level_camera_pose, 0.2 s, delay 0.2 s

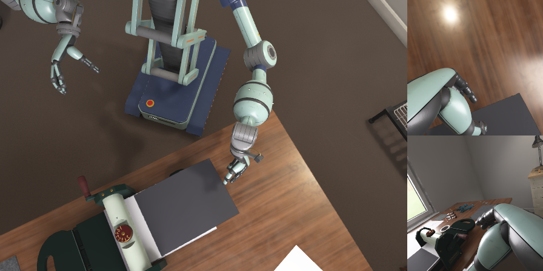R -378 844 451, 50 57 -66, -73 -14 -67, 96, tips 15 -12 123, 21 106 124, 4 106 125, -13 107 122. L 91 1060 175, -50 53 -68, -51 -82 -26, 23, tips 15 -20 124, 15 -73 125, 6 -43 74, -10 -40 66. Camera 1908, 0 95 31, 100 0 0
R406711363550557434427486433096t500500500i500500500m500500500r500500500 L523765294450553432449418474023t500500500i500500500m500500500r500500500

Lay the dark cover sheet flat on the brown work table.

L515771291450553432449418474022t500498500i500501500
